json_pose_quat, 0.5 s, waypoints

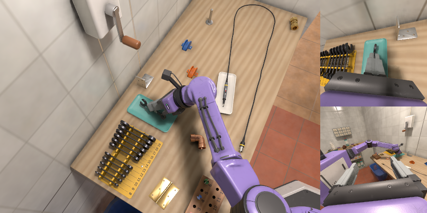R 454 -107 324, -25 97 -7, 97 25 2, 94. L 642 575 40, 38 63 -68, 50 -76 -42, 3. Camera 276 662 761, 44 -14 -89, -34 -94 -2
{"right": {"position": [0.454, -0.107, 0.324], "rotation": [0.534, -0.443, -0.582, -0.424], "gripper": 0.094}, "left": {"position": [0.642, 0.575, 0.040], "rotation": [0.291, -0.897, -0.189, -0.273], "gripper": 0.003}}

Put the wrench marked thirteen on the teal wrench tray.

{"left": {"position": [0.642, 0.575, 0.031], "gripper": 0.000}}
